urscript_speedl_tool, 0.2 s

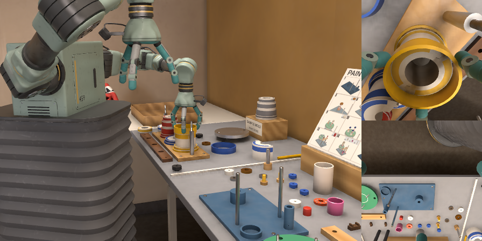R -95 103 962, 0 100 0, 22 0 98, 142, tips 0 -82 147, 71 41 147, -71 41 147. L 11 363 1551, -3 100 -1, -13 -1 -99, 89, tips 0 54 147, 45 -25 146, -45 -26 147. Base. Camera 473, 0 21 98, 100 2 0

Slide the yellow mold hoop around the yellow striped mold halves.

speedl(in_tool([0.000, 0.000, 0.000, 0.00, 0.00, 0.00]), a=5) # right
rq_move(0) # right
set_thumb([0.000, 0.000, 0.000]) # right
set_index([0.000, 0.000, 0.000]) # right
set_middle([0.000, 0.000, 0.000]) # right
speedl(in_tool([0.000, 0.002, 0.011, 0.01, 0.05, 0.00]), a=5) # left
rq_move(122) # left
set_thumb([0.000, 0.000, 0.000]) # left
set_index([0.000, 0.000, 0.000]) # left
set_middle([0.000, 0.000, 0.000]) # left
set_base([0.000, 0.000, 0.00])
